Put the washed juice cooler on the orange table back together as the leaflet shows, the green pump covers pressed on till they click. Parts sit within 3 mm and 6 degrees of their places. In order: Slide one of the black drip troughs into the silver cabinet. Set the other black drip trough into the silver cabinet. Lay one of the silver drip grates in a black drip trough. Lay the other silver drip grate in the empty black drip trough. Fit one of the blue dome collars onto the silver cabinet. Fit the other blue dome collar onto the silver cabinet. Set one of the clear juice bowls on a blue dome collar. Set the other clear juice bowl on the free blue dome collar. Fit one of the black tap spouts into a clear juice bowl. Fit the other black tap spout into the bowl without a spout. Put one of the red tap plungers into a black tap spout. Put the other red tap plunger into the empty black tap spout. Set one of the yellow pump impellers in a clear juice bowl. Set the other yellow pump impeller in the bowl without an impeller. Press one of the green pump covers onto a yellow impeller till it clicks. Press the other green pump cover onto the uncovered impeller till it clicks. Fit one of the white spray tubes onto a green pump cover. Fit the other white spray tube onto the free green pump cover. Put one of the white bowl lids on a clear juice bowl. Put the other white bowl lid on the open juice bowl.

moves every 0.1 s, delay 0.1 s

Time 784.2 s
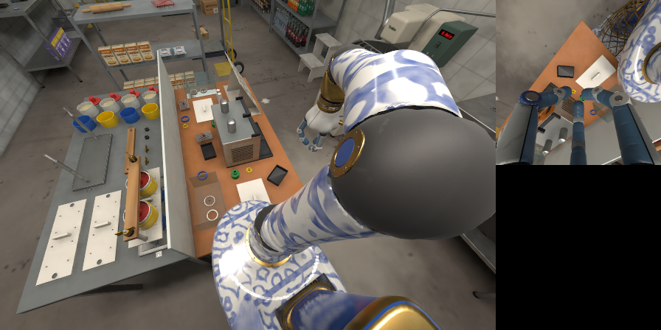C557 R553613340500600499413499451011t500482644i510506643m490506643e530531264

hold
hold
hold
hold
B499499501
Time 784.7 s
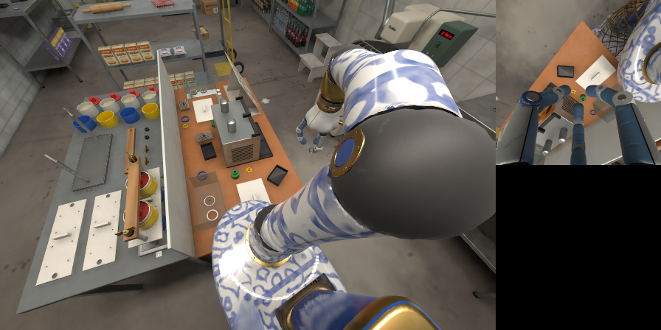C557 R553613340500600499413499451027t500478647i519511646m481511646e530531264

B496498502
B494497503
B493496504
B493496505
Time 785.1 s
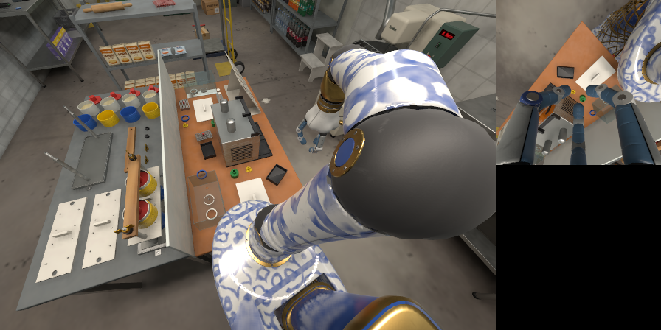C557 R553613340500600499413499451028t500478647i519511646m481511646e530531265

B493496505
B493496504
B494497503
B497498502
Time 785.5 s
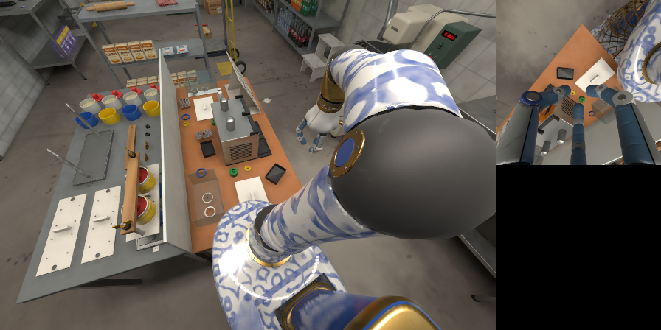C557 R553613340500600499413499451028t500478647i519511646m481511646e530531265

hold
hold
hold
hold
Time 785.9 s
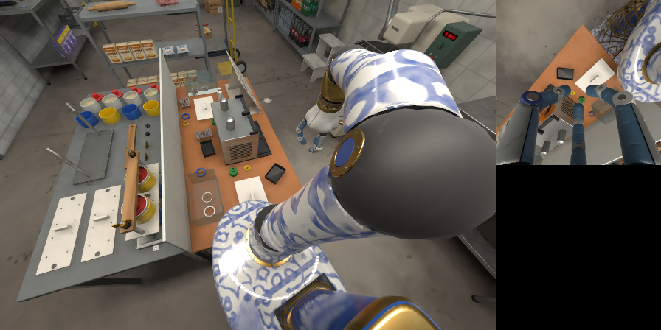C557 R553613340500600499413499451028t500478647i519511646m481511646e530531264

hold
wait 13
R497503514499502498500
R493507528498503497500
R491519538497504496500
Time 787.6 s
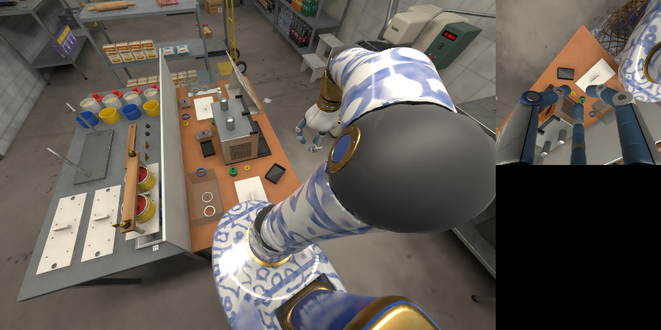C557 R552613342501600499412500452028t500478647i519511646m481511646e529530268

R491531540497504495500
R492541534498504495500
R494548527499503497500
R496552519500502498500
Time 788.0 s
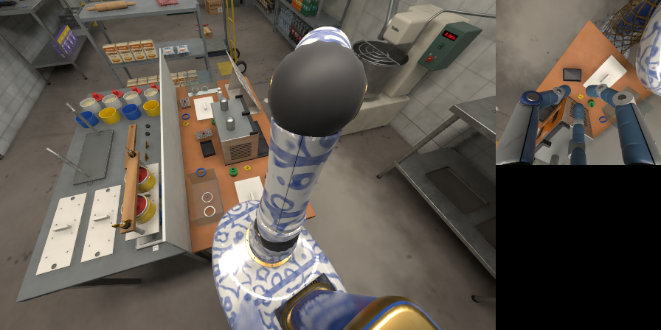C557 R549626357508599493410504457028t500478647i519511647m481511647e517531292

R497554515500502498500
R498555511
R498556507501501499500
R499556504
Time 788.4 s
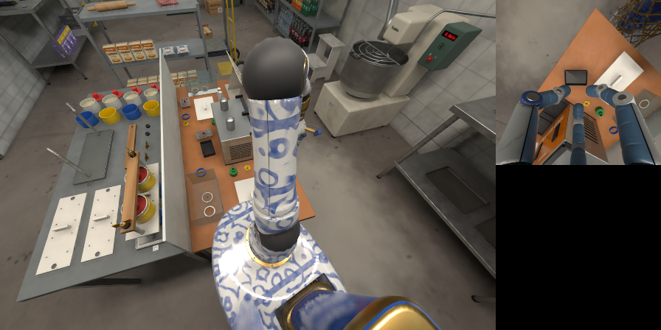C557 R548650365510599491409505460028t500478647i519511647m481511647e511539313

R499556503
R499556502e500528536
R500555500
R500553500
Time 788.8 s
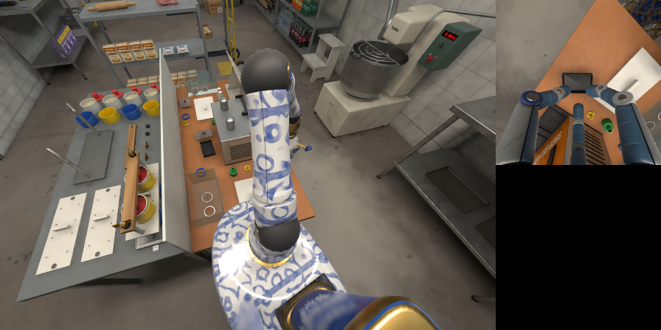C557 R547674366511599490409506460028t500478647i519511647m481511647e510550330

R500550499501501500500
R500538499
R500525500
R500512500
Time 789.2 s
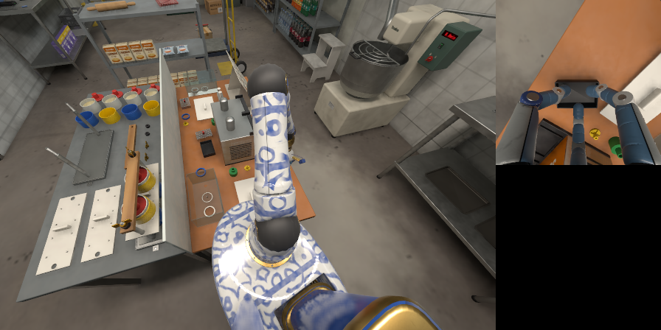C557 R548695366511599490408506461028t500478647i519511647m481511647e513563341

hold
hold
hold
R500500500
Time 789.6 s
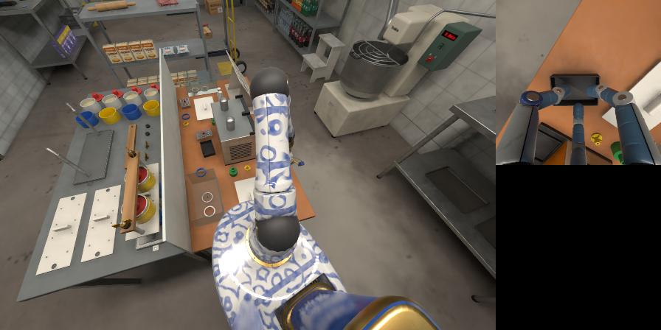C557 R548699366511599491408507461028t500478647i519511647m481511647e514565343

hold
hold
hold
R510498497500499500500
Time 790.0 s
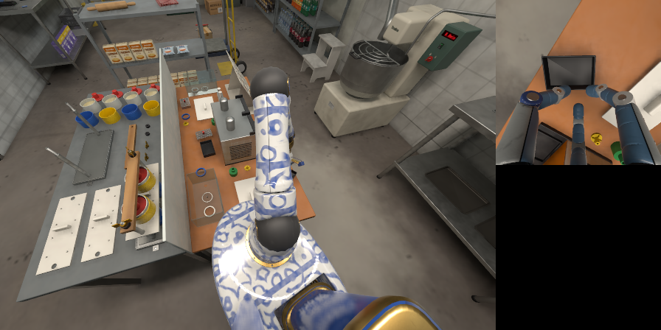C557 R547699366511599491408507461028t500478647i519511647m481511647e514565343

R520497493
R528498490
R531499489500499500500
R526499491
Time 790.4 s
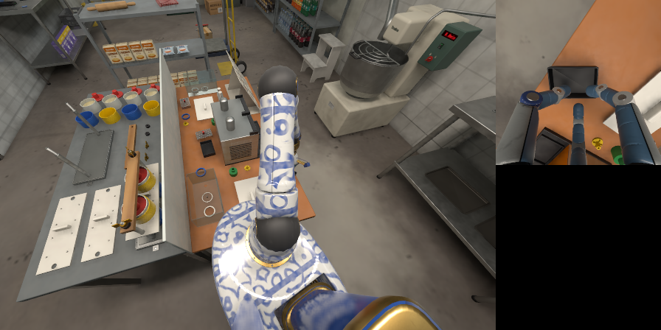C557 R555698363511599491409506460028t500478647i519511647m481511647e521564343

R518500494e518499497
R509500497e511499498
Re503499499
hold
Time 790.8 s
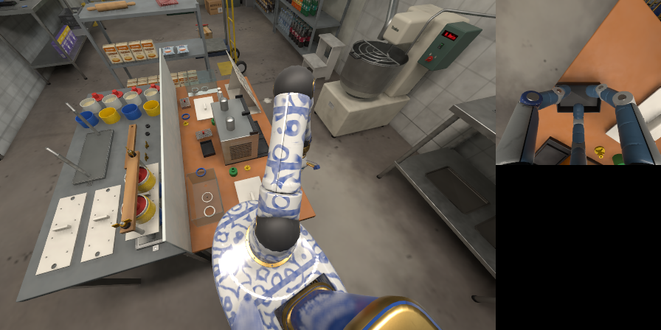C557 R563698360511599491409506459028t500478647i519511647m481511647e528563341

hold
R500509500
R499519499
R498524500
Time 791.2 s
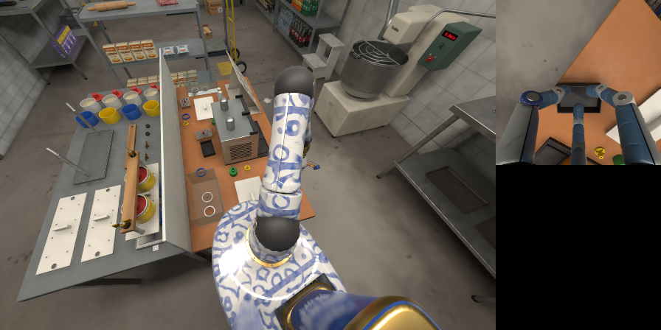C557 R563699360511599491409506459028t500478647i519511647m481511647e529564342

R498525500
R499523499e511517509
R500520499e511515507
R500516500
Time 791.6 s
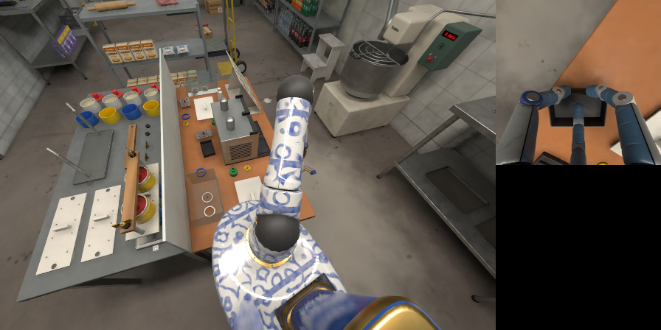C557 R563710360511599491409506459028t500478647i519511647m481511647e533572347

R500512500
R499506500
hold
R500500500
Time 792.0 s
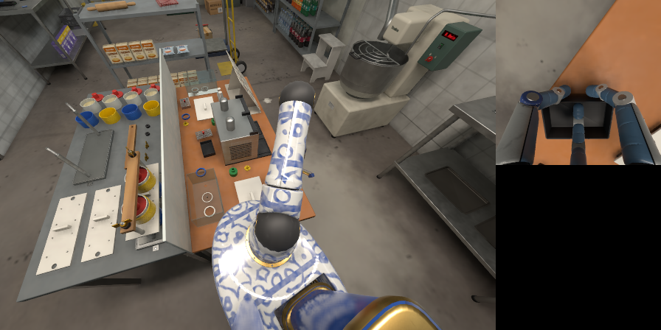C557 R562716360511599491409506459027t500478647i519511647m482511646e534577349

hold
Rt500504500i498498500m502499500
Rt500506500i496497500m504498500
Rt500506500
Rt500506500i496498500m504498500
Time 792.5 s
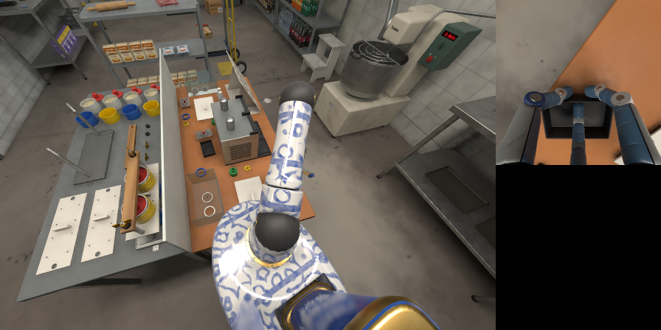C557 R563716360511599491409506459021t500482647i517509647m484510646e535577349

Rt500506500i496498500m504497500
Rt500506500i496498500
Rt500506500i495497500m504497500
Rt500506500i495497500m504498500
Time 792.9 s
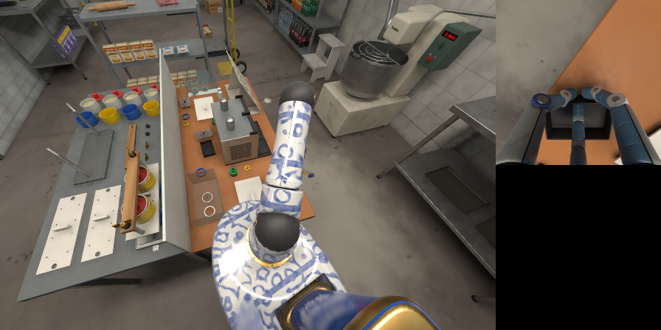C557 R563716360511599491409506459010t500489647i512507647m488507646e535577349

Rt500506499i495497500m504498500
Ri495497500m500500499
Ri495497500
Rt500509495i490494494m511493494
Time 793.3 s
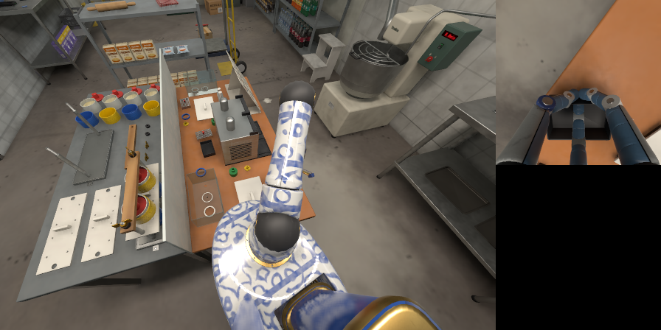C557 R563716360511599491409506459003t500493648i508504648m489507647e534577349

Rt500517490i482489485m521487487
Rt500523485i475485477m527484480
R500498500t500522486i476486479
R500490500
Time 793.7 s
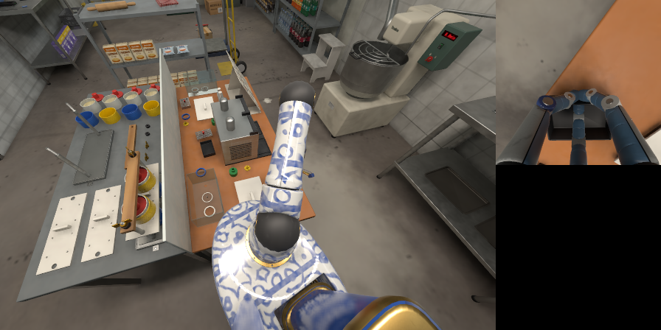C557 R563716360511599491409506459000t500495646i506504646m491506646e535577349

R500480500m525484481
R501473501500501501500
R502469503500504501500
R506467507502512503500
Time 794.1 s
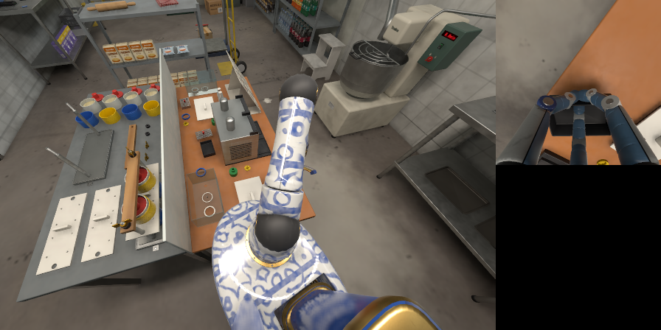C557 R563706361510599492408506460000t500495646i506504646m491506646e533570345

R509469512503519505500
R512477517503521506500
R514485521502520506500e509501498
R513493519501516505500
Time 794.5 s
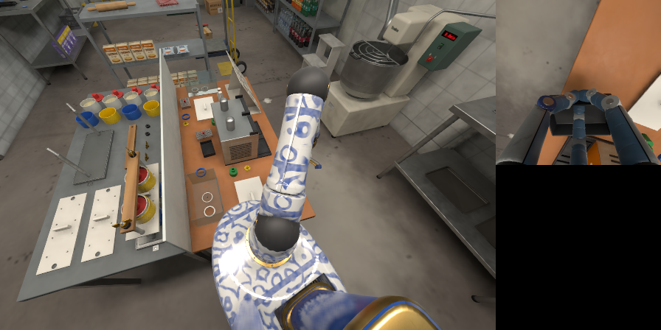C557 R567695367502600494401501487000t500495646i506504646m492506646e536563340

R510498515501511503500
R506500508501506501500
hold
hold
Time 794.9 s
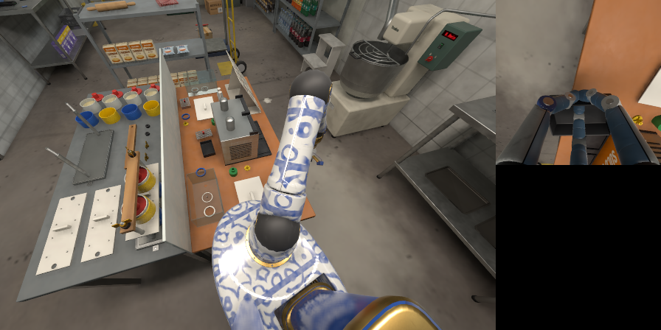C557 R570694372497600495400497501000t500495646i506504646m491506646e538565341

hold
B493499504
B482497511
B471495519
B460493526
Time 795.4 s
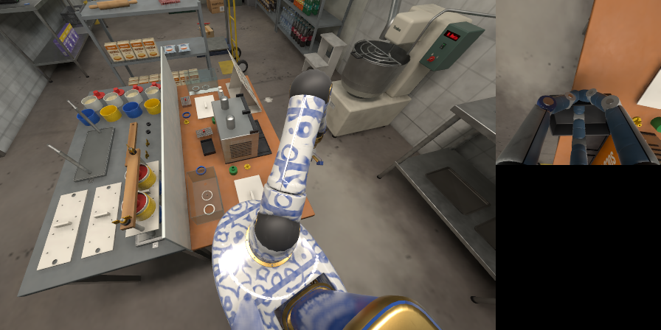C557 R570694372497600495400498501000t500495646i506504646m491506646e539565340

B451491532
R501499499 B445490536
B440489539
B438489540
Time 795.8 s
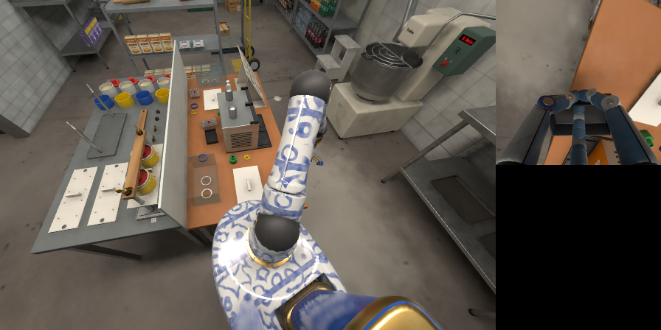C557 R570694372497600495400497501000t500495646i506504646m492506646e538565341

B440489539
B444490536
B451491532
B459493527
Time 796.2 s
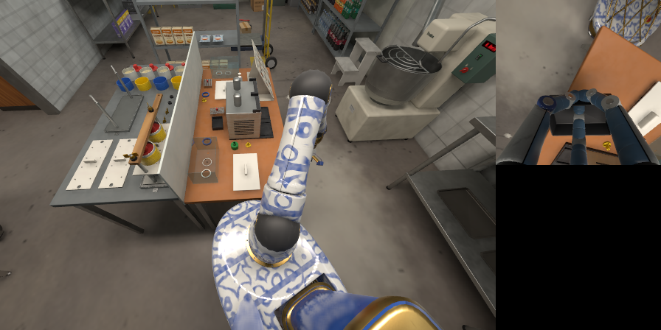C557 R570694372497600495400497501000t500495646i506504646m492506646e538565341

B469495520
B481497512
hold
B498498502
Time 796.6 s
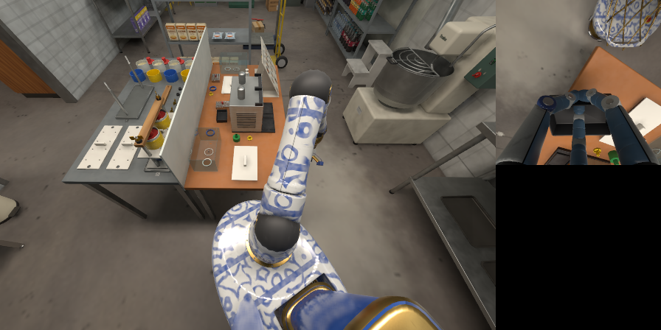C557 R570693372497600496400497501000t500495646i506504646m492506646e538565341

B498495504
B497491508
B496488511
B495485513
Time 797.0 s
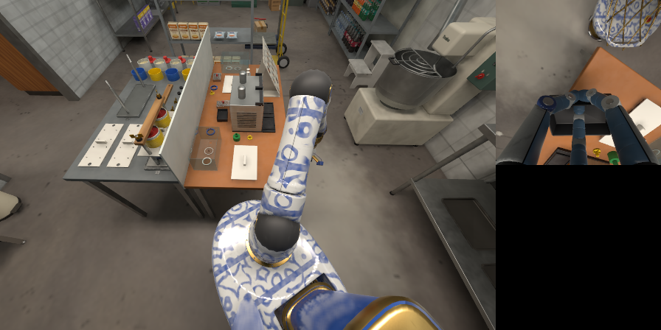C557 R570694372497600495400497501000t500495646i506504646m492506646e538565341

B494481516
B493478519
B492476522
B490472525
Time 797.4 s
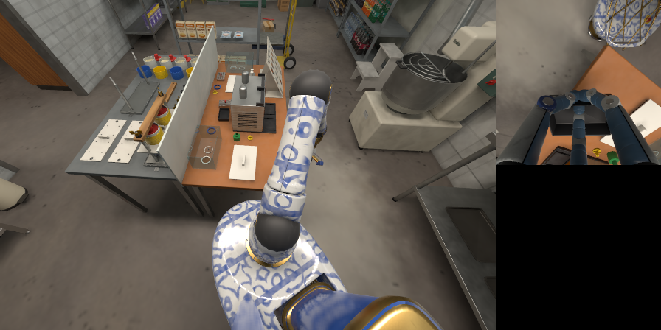C557 R570694372497600495400497501000t500495646i506504646m492506646e538565341

B489470527
R501500500500500501500 B488467529
B488465531
B487463533
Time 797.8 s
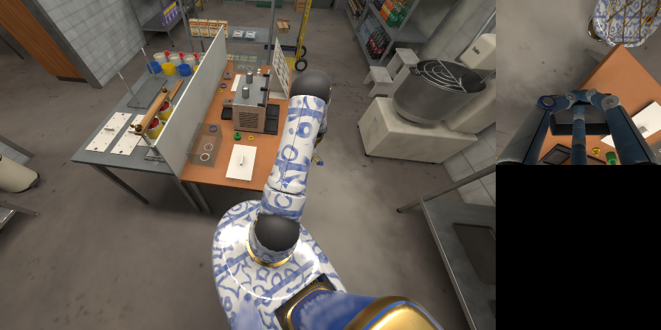C557 R570694372497600495400497501000t500495646i506504646m492506646e539565341

B486461535
R500499500 B486459536
B486457538
B485456539
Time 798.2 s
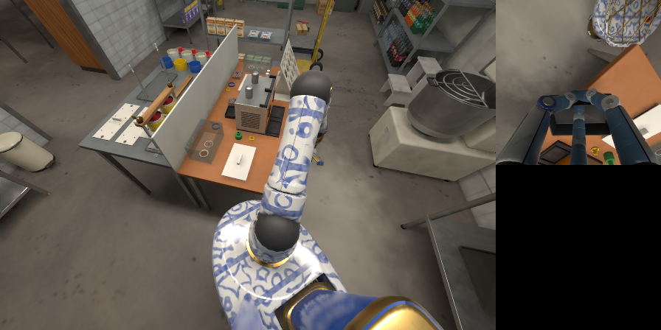C557 R570693372497600495400497501000t500495646i506504646m492506646e539565341

B485455539
B484454540
B484454541
B484454541
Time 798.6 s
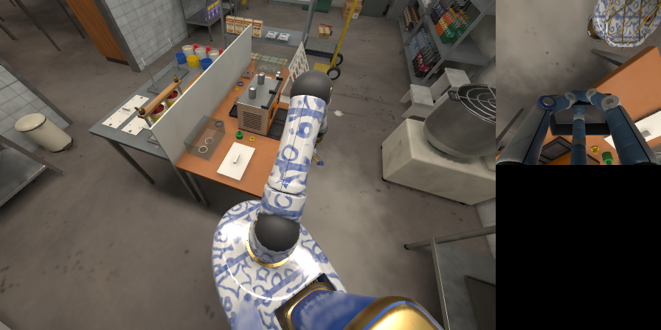C557 R570694372497600495400497501000t500495646i506504646m492506646e539565341

B485454541
B485454541
B484454540
B484455540
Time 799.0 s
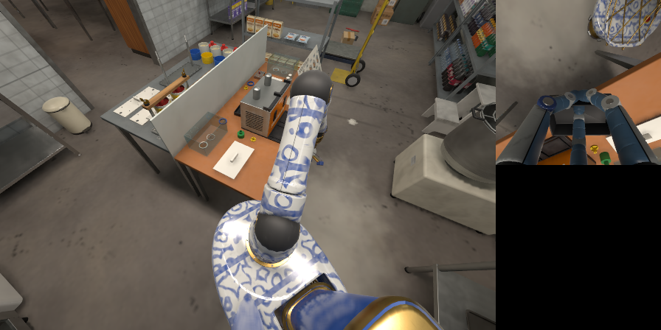C557 R570694372497600495400497501000t500495646i506504646m492506646e539565341

B485456539
B486457537
B486459536
B486461535
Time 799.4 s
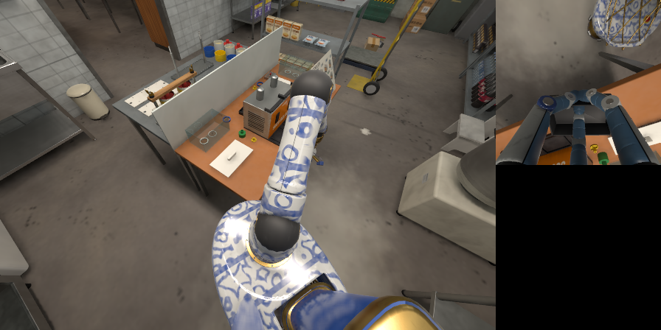C557 R570694372497600495400497501000t500495646i506504646m492506646e539565341

B487462534
B488464532
B489467529
B489470527
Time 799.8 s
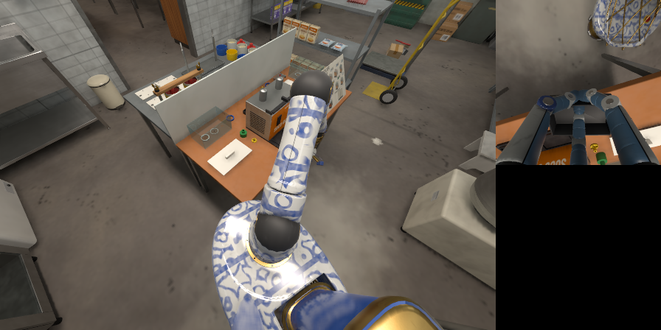C557 R570694372497600495400497501000t500495646i506504646m492506646e538565340

B490473524
B491475522
B492478520
B493481517
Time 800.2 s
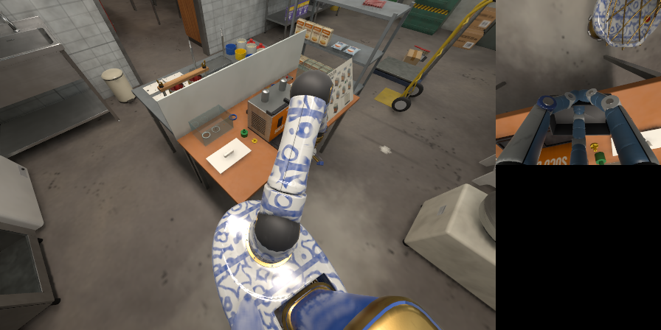C557 R570694372497600495400497501000t500495646i506504646m492506646e539565341

B494484514
B495487511
B497491508
B498494505
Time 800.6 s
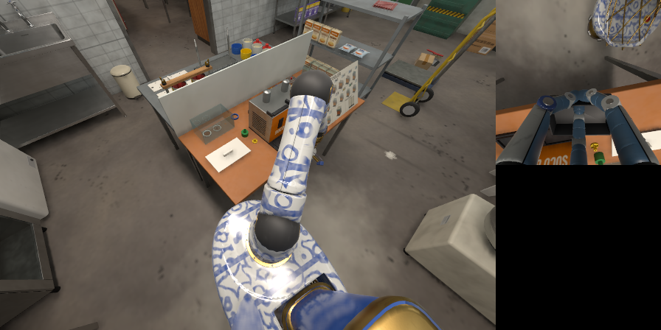C557 R570694372497600495400497501000t500495646i506504646m492506646e539565341

hold
B501496502
B503488504
B506478507
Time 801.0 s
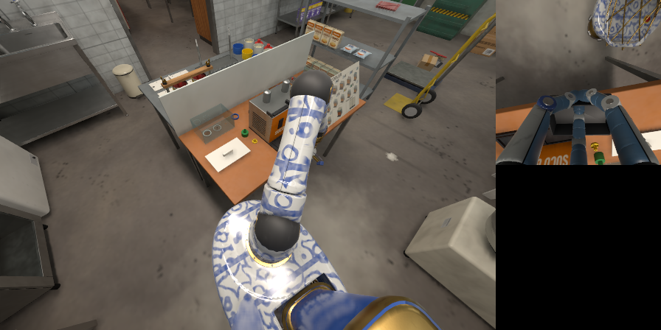C557 R570693372497600495400497501000t500495646i506504646m492506646e539565341

B508469510
B510462513
B512455516
B514450518
